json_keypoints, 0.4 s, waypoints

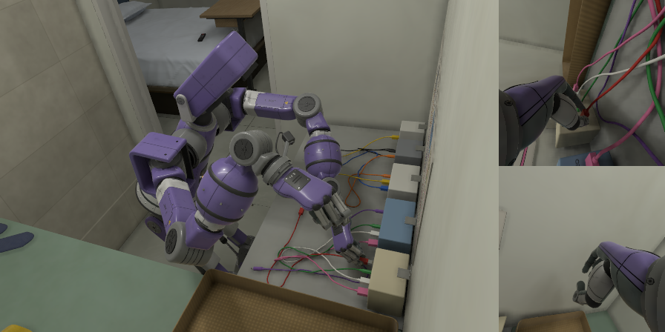R 607 -368 447, 46 -6 -89, 78 -45 43, 10, tips 17 29 107, 18 65 108, 7 43 74, -10 41 66. L 624 -140 56, 68 -2 -74, -4 100 -6, 3, tips 14 -34 125, 16 -59 126, 6 -45 62, -10 -43 56. Base. Camera 724 -865 1015, -39 68 -62, 91 38 -15
{"right": {"points": [551.8, -361.0, 554.0, 594.8, -361.1, 440.9, 618.3, -374.7, 453.9], "thumb": [17.5, 28.9, 106.7], "index": [17.5, 64.9, 107.6], "middle": [6.6, 43.3, 74.4], "ring": [-10.3, 40.6, 65.7]}, "left": {"points": [542.9, -136.8, 144.8, 623.5, -128.0, 55.6, 624.4, -151.2, 57.1], "thumb": [13.5, -34.0, 124.5], "index": [16.4, -58.9, 125.8], "middle": [6.4, -45.3, 62.1], "ring": [-9.9, -43.1, 55.8]}, "base": [0.0, 0.0, 0.000]}

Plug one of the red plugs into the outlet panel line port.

{"right": {"points": [552.0, -360.7, 554.2, 594.9, -360.7, 441.1, 618.6, -374.4, 454.2], "thumb": [17.4, 28.1, 106.3], "index": [17.4, 65.5, 108.1], "middle": [6.6, 43.3, 74.6], "ring": [-10.3, 40.7, 64.9]}, "left": {"points": [547.2, -136.2, 144.7, 627.9, -129.9, 55.5, 628.8, -149.8, 57.2], "thumb": [15.8, -45.0, 121.4], "index": [17.1, -48.8, 122.6], "middle": [6.4, -45.3, 61.9], "ring": [-9.9, -43.0, 56.4]}}
